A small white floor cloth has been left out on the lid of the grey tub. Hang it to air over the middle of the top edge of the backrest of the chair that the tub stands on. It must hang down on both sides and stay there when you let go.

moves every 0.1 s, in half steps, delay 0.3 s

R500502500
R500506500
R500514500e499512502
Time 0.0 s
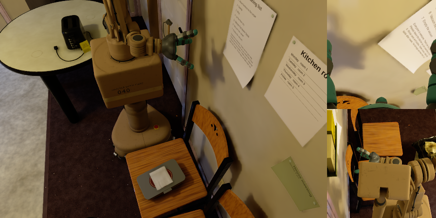C552 R520650443600507500502468405133t500420620i570540620m430540620e443567488

R500526500e496524507
R500538500e497536503
R500546500e504542495
R500556500e509548484
R500554500e506546487
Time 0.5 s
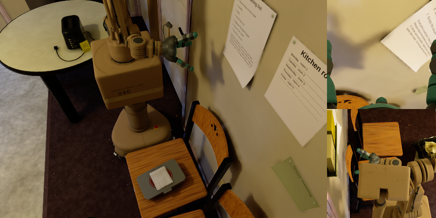C552 R520654443600507500502468405133t500420620i570540620m430540620e443569488

R500544500e500542500
R500544500e496542505
R498546501e499542502
R500542500e497540503
R500544500e499542504
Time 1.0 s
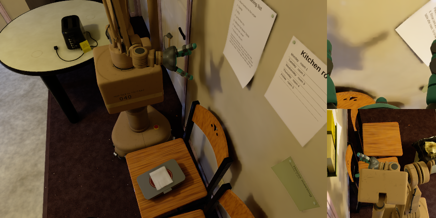C552 R520667443600507500502468405133t500420620i570540620m430540620e444581485

R499546502e499544502
R500548500e500544500
R500544500e497542503
R500542500e496540507
R500542500e499540502
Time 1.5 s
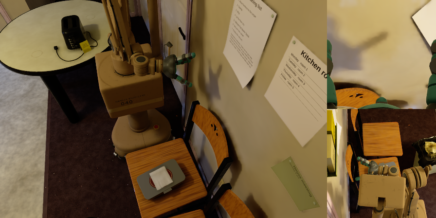C552 R520679443600507500502468405133t500420620i570540620m430540620e444593485

R500544500e499540502
R500542500e496538505
R498534499e491534516
R498520499e483528530
R499510502
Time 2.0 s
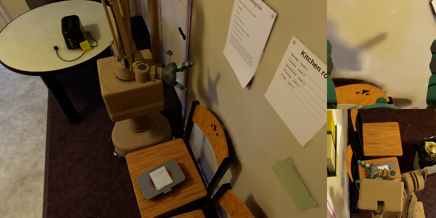C552 R520690443600507500502468405133t500420620i570540620m430540620e445604485

R499504502
hold
hold
hold
R498514493497500503500t500502500i498499500m502499500
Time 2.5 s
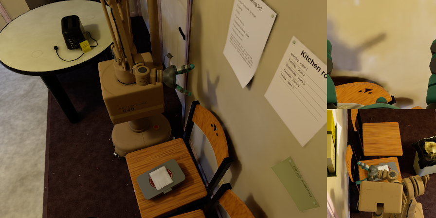C552 R520693443600507500502468405133t500420620i570540620m430540620e442610489

R496528486493498509500t500506500i495497500m505497500
R492550469489498518500t500509500i493496500m507496500
R490568454487498525500t500510500i491495500m509495500
R489580438485496529500t500511499i491495499m509495499
R487582428485494531500t500511499i491495499m509495499
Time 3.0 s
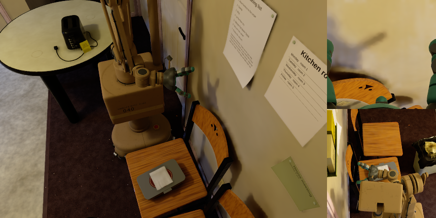C552 R519697441599511500504465406132t500423620i566538620m434538620e444611486

R483582420487496530500t500511499i491495499m509495499
R481582422490496528500t500511500i491495500m509495500
R480584424490496528500t500511500i490494500m510494500
R478584425490496528500t500512500i489494500m511494500
R473584428492496527500t500512500i490494500m510494500
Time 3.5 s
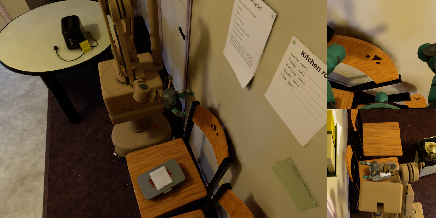C552 R516718423593536501518456412102t500439619i554531619m447531619e449617467

R470586429494496527500t500512500i490494500m510494500
R469588433495496526500t500512500i490494500m510494500
R466588436497496524500t500511500i490494500m510494500
R463588440497496524500t500503499i496498499m504498499
R461590441497496524500t500510496i486492494m514492494
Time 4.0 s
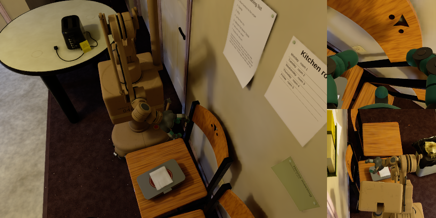C552 R509741403582558502533456417071t500456619i540523620m460523620e451628449

R460592445497498524500t500501500i499499500m502499500
R459594447500498523500t500499500i499500500m501500500
R457594452500496523500t500506498i492495497m508495497
R457594454500496523500t500499501i501501501m499501501
R457594452500496521500t500501500i498499500m502499500
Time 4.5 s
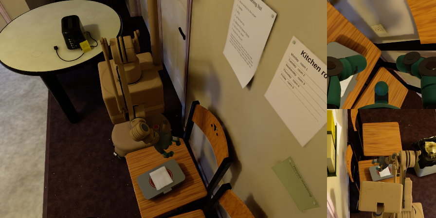C552 R498766387568574503544462419047t500466618i530517618m471517618e452643432

R458594451500498521500t500506499i492495497m508495497
R459592449502498521500t500499501i500500501m500500501
R462590450503498520500t500498502i503502502m497502502
R473588463501498513500t500495502
R485582481500498508500
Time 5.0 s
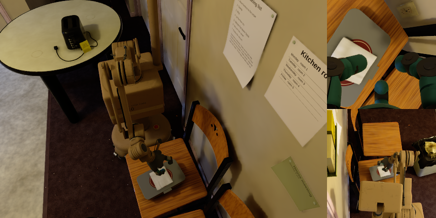C552 R487791374552585505553472420040t500469618i526515617m474515617e450662420

R494564492
R499542498
R499520502
R499508502
hold
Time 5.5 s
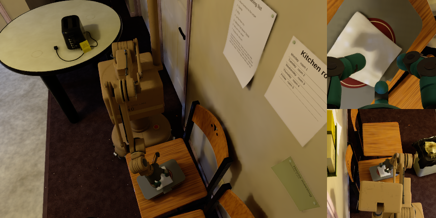C552 R482811367545589507557477421049t500465620i530517620m470517620e449682413

hold
hold
R502506501499500502500
R500510500499500504500
R499512502498498506500
R499512502498498506500
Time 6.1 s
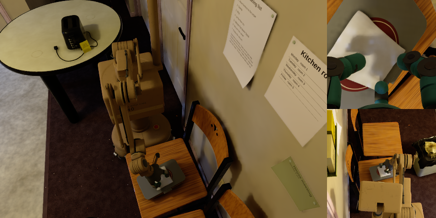C552 R481813367545589507557477421049t500465620i530518620m470517620e450685413

R499514502498500506500
R499514502500500506500
R500512500
R502512501
R502510501
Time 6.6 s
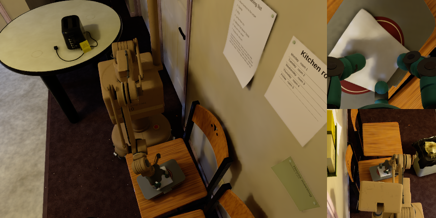C552 R481816367540591506559479422049t500465620i530518620m470517620e451686413

R500508500
R500502500
hold
hold
hold
hold
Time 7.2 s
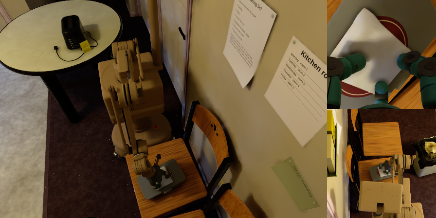C552 R481818367539592506559481422049t500465619i530518620m470517620e452688413

hold
R500506500
R500510500m499501500
R500512500
R500512500t500501501i498499500m501499500
R499512502t500500501i498499499
R499514504t500503499i494496497m505497498
R496516505t500506498i490494495m509495496
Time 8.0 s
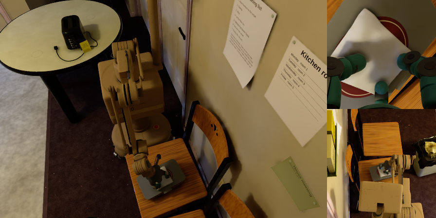C552 R481818367539592507559481422049t500466619i530518620m470517619e452688413

R496516507t500506497i490494495m510494495
R493516509t500504499m507496497
R493514509i495497498m505497498
R494512507
R495510505t500498502i498499500m502499500
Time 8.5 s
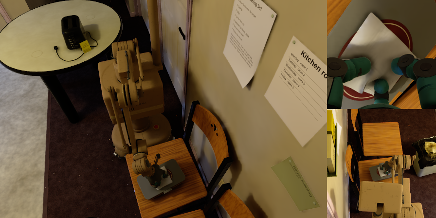C552 R480819369539592507559481422030t500474616i521512616m478513616e451689413

R495510505i498499500
R495510505t500497503m501499500
R495510505t500497503
R496510505i498499500m501499501
Rt500496504
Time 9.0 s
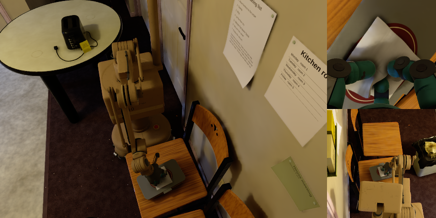C552 R479820371539592507559481422020t500480613i518510615m483510614e451689413

Rt500496504
Rt500496504i498499500m501500501
Rt500497503i498499499
Rm501499500
Rt500497503i498499499
R500508500
hold
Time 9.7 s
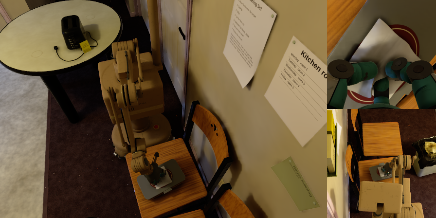C552 R478820371539592506559481422013t500483613i515509614m486508614e450689412

Rt500497503m501500500
Rt500499502i497498499m503498499
R500506500t500505498i490494492m510494492
Rt500510493i483490483m516490483
R501504498t500511492m515491484
R500500500
R500498500t500508494
R500496500
R500486500i486492486
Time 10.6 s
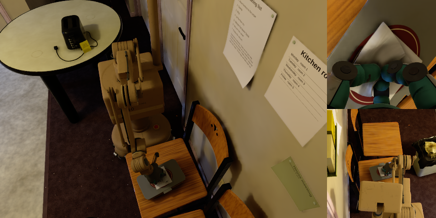C552 R478820371539592507559481422003t500487612i510506611m489506611e450689412

R499474502m515491486
R502452507501500496500
R504430514504500495500t500508494i486492485m515491485
R505416518506502493500m516491484
R507410521507502491500i485492484m516491483
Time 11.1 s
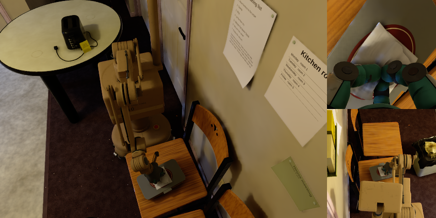C552 R479817371539592506559480422002t500488612i509505611m489506612e450686413

R508406523507502490500t500508493
R509406526508502488500t500509493i485491483
R513410533510504488500
R517412542510504488500
R522416554510502488500m517490482
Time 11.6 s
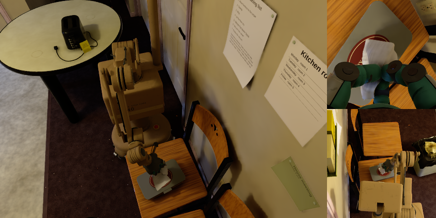C552 R480794376545589510557481420002t500489612i509505612m489506613e448666418

R525422563510502486500
R530428571510504486500t500509492
R532432578510504486500
R533436582511502484500
R532440584511502484500
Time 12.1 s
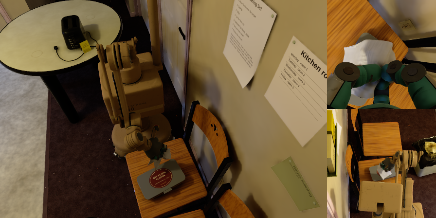C552 R485770389554582516552482417002t500489613i509505612m489506613e448646429

R532440584510502486500i484491482
R532442578510502486500
R519462549
R505486518503500497500
hold
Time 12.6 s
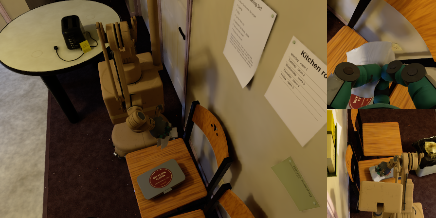C552 R494752411565573521548483414002t500489613i509505613m489506613e449632443

hold
R500504500501500498500
hold
R506490514502500499500
R517464542506502493500
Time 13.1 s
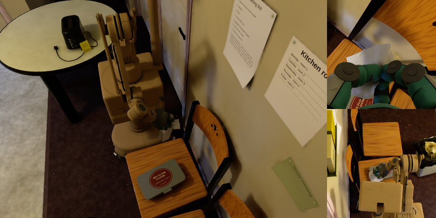C552 R496747417568570523546484413002t500489613i509505613m489506613e449628448

R517466542
R507486521
hold
hold
hold
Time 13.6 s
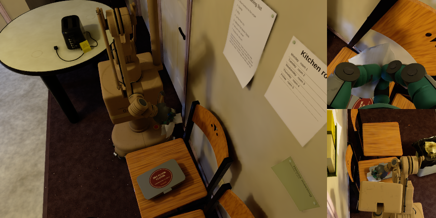C552 R499742423570567524545485412002t500489613i509505613m489506613e449624453

hold
hold
R500504500
hold
hold
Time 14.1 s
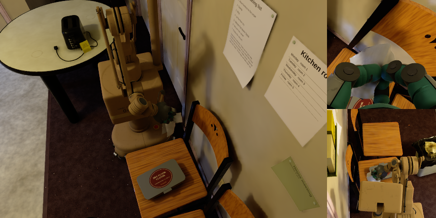C552 R499742424570567524545485412002t500489613i509505613m489506613e449624453

hold
hold
hold
hold
hold
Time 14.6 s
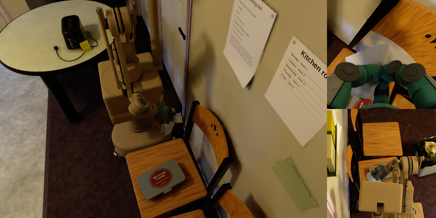C552 R499742424570567524545485412002t500489613i509505613m489506613e449624453

hold
hold
hold
R501498504504502501500
R504494507508506502500
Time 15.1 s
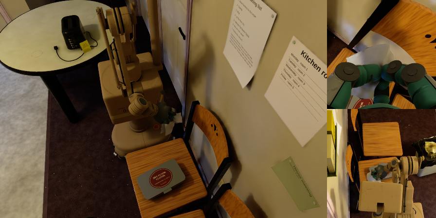C552 R499742424570567524545485412002t500489613i509505613m489506613e449624453

R507486512516512502500
R508478517522518504500
R508472521525522507500
R510472524527522508500
R510472524527524506500
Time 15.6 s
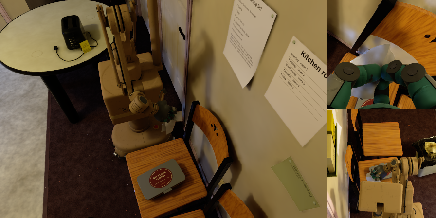C552 R500739425571566526539493408002t500489613i509505613m489506613e449623455

R512472524527524506500
R511472526527522508500
R511476528527522508500
R511478528527522506500
R510478530527524506500
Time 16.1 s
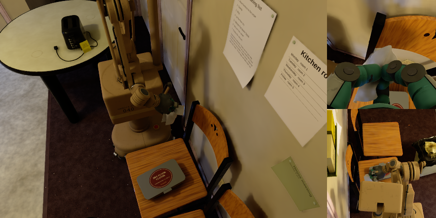C552 R503731432572564527518519404002t500489613i509505613m489506613e448618465

R512480532527524506500
R511482534527522506500
R513486535529522506500
R512486537527522508500
R512488539527522508500
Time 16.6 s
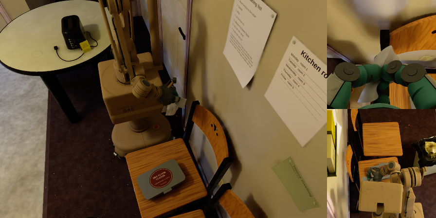C552 R506725440573562527496544410002t500489613i509505613m489506613e446613475

R510488538527524506500
R512488537527524506500
R512488537527522508500
R510488536525520507500m518490481
R510490532524520505500
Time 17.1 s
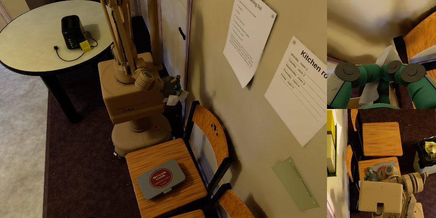C552 R509721450575560527474565428002t500489612i509505613m489506614e444611485

R507494525518514503500
R504496514512508501500t500509492
R502498507506504502500m518490480
R499500502502502501500
R500502500
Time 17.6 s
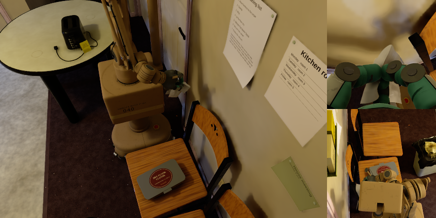C552 R512718458576559527460576448002t500489612i509505613m489506614e441609493

hold
hold
hold
hold
hold
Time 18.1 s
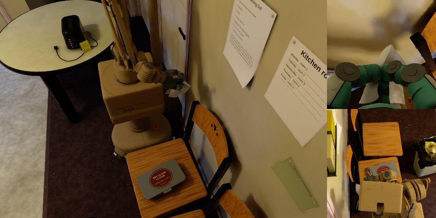C552 R512717458577558527459576450001t500489612i509505613m489506614e440609494

hold
hold
hold
hold
hold
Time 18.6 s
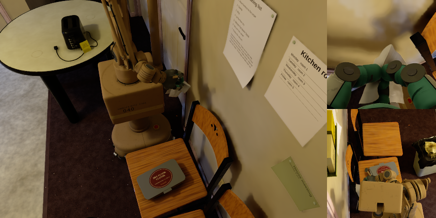C552 R512717458577558527459576450001t500489612i509505613m489506614e440609494

R513506506
R530510511
R553516517
R568522524
R580524527
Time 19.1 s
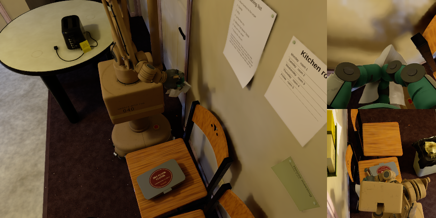C552 R514718459577558527459576450001t500489612i509505613m489506614e441609494

R581526523
R573532500
R562538472498500499500
R546538447
R532532432
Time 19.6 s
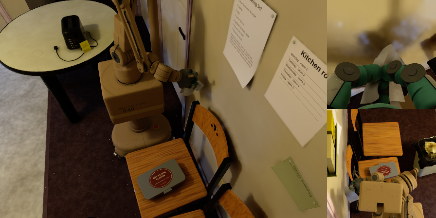C552 R533724465576559527459576450001t500489612i509505613m489506614e453612486

R526522424
R525514420
R526506418
R526500418
R524498417
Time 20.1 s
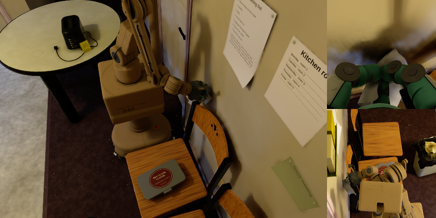C552 R544731449576559527460576449001t500489612i509505613m489506614e466620472

R524498415
R524498415
R526496418
R526496418
R521498419
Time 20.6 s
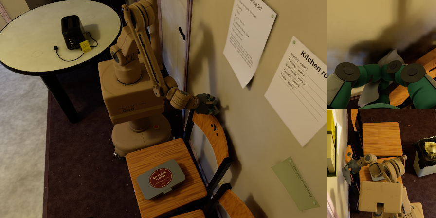C552 R551731426576559527459576449001t500489612i509505613m489506614e469625462

R505496424
R488496434
R466498453
R452506472499502504500
R452524484497500510500
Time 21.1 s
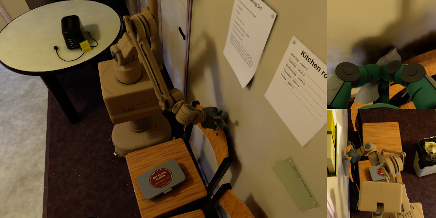C552 R555730404576559527459576449001t500489612i509505613m489506614e470631453

R463544491494500513500
R480558498494500513500
R491560502497500510500
R498550506
R503538505
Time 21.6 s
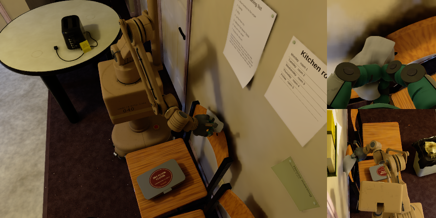C552 R545736398572564525454572447001t500489612i509505613m489506614e467633449

R503522505
hold
hold
hold
hold
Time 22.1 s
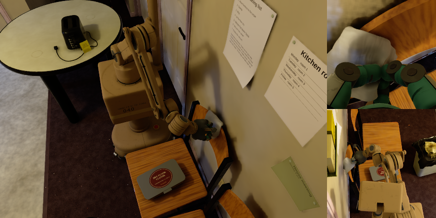C552 R545746399570567525452570447001t500489612i509505613m489506614e471638445

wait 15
R501488504501506498500
R504470509501512496500
R506450516500518494500
R508436521500524492500
R507430527501528490500
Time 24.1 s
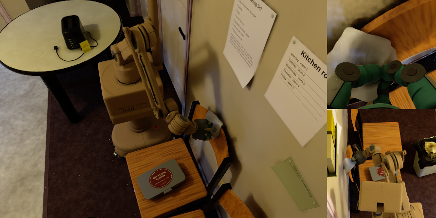C552 R545745399571566524452570448001t500489612i509505613m489506614e470637445

R508430529501528490500
R508430538503530490500
R508434546503532488500
R505436555501532488500
R505442562501532488500
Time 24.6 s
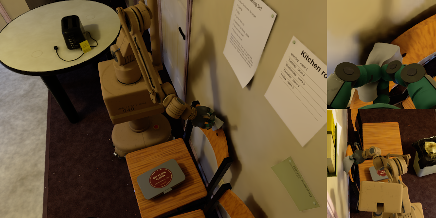C552 R547728405579561508447574459001t500489612i509505613m489506614e464624460

R503450568501534488500
R500460571501536488500
R497472574501536488500
R496482574501534490500
R496488559501526490500
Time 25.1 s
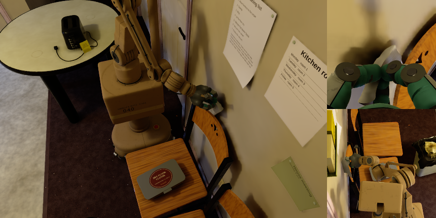C552 R549711420583553484445580478001t500489612i509505613m489506614e454613482

R497492539500518492500
R499498518
hold
hold
hold
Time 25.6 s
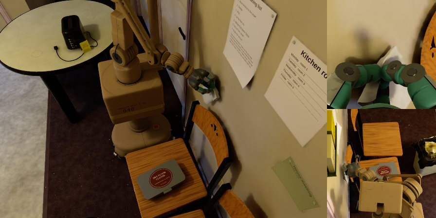C552 R548705436580546462448585493001t500489612i509505613m489506614e446610495

hold
hold
hold
hold
hold
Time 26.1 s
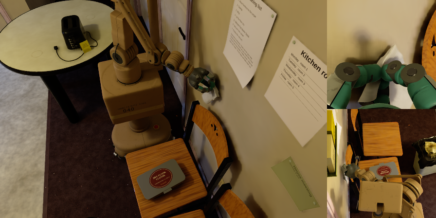C552 R548705437580546461448585494001t500489612i509505613m489506614e445610496

hold
hold
hold
hold
hold
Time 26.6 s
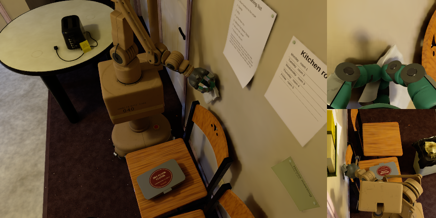C552 R548705437580546461448585494001t500489612i509505613m489506614e445610496

hold
hold
hold
R500514500
R501530498
